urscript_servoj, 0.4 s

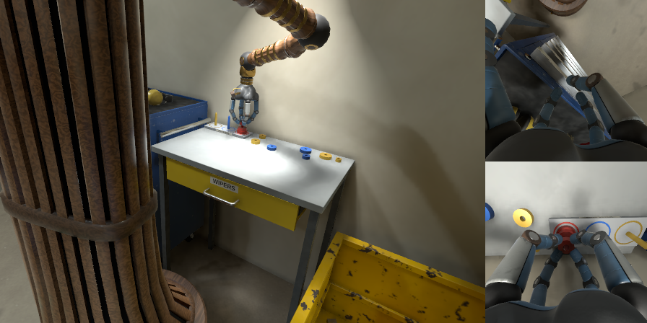R joints 38 75 -107 86 75 -72 23, 714 -182 939, 0 1 -100, 87 50 0, 28, tips 0 -23 179, 24 0 179, 0 24 179, -24 0 178. L joints 86 78 -115 141 63 -84 51, 398 339 1033, 0 0 -100, -99 14 0, 20, tips 0 14 179, 140 0 161, 0 -26 179, -45 0 179. Torso joints 510. Base. Camera -623 -560 1342, 88 24 -41, 30 -95 8
servoj([0.6615, 1.3088, -1.8761, 1.5087, 1.3150, -1.2513, 0.4047]) # right
rq_move(219) # right
set_thumb([0.000, -0.023, 0.179]) # right
set_index([0.024, 0.000, 0.179]) # right
set_middle([0.000, 0.024, 0.179]) # right
set_ring([-0.024, 0.000, 0.178]) # right
servoj([1.4946, 1.3537, -2.0033, 2.4546, 1.0937, -1.4747, 0.8916]) # left
rq_move(229) # left
set_thumb([0.000, 0.014, 0.179]) # left
set_index([0.140, 0.000, 0.161]) # left
set_middle([0.000, -0.026, 0.179]) # left
set_ring([-0.045, 0.000, 0.179]) # left
set_torso([0.510])
set_base([0.000, 0.000, 0.0000])

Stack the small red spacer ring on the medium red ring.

servoj([0.6529, 1.3012, -1.8914, 1.4895, 1.3119, -1.2315, 0.4009]) # right
rq_move(238) # right
set_thumb([0.000, -0.014, 0.174]) # right
set_index([0.007, 0.000, 0.171]) # right
set_middle([0.000, 0.010, 0.171]) # right
set_ring([-0.009, -0.001, 0.171]) # right
servoj([1.4946, 1.3533, -2.0043, 2.4539, 1.0928, -1.4741, 0.8911]) # left
set_middle([0.000, -0.025, 0.179]) # left
set_ring([-0.045, 0.000, 0.180]) # left
set_base([0.000, 0.000, 0.0001])
